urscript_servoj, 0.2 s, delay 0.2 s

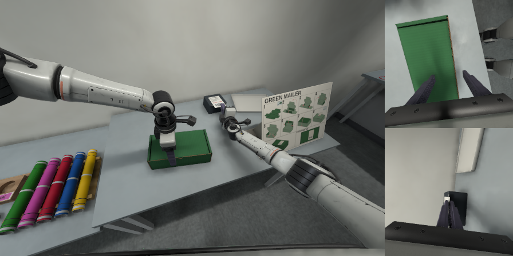R joints 46 18 -60 48 -55 -26 22, 786 -212 75, 99 0 -17, -17 1 -99, 4. L joints 104 18 -122 97 -79 61 -12, 448 72 93, 2 0 -100, -99 -10 -2, 88. Torso joints 383. Base. Camera 148 -3 572, 68 -2 -74, -3 -100 0
servoj([0.8019, 0.3115, -1.0521, 0.8383, -0.9632, -0.4562, 0.3865]) # right
rq_move(246) # right
servoj([1.8177, 0.3080, -2.1338, 1.6847, -1.3813, 1.0659, -0.2013]) # left
rq_move(80) # left
set_torso([0.383])
set_base([0.000, 0.000, 0.0000])

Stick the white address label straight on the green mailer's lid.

servoj([0.8043, 0.3150, -1.0513, 0.8467, -0.9401, -0.4557, 0.3642]) # right
rq_move(255) # right
servoj([1.8067, 0.3055, -2.1311, 1.6672, -1.3652, 1.0731, -0.2211]) # left
rq_move(159) # left
set_base([0.000, 0.000, 0.0002])
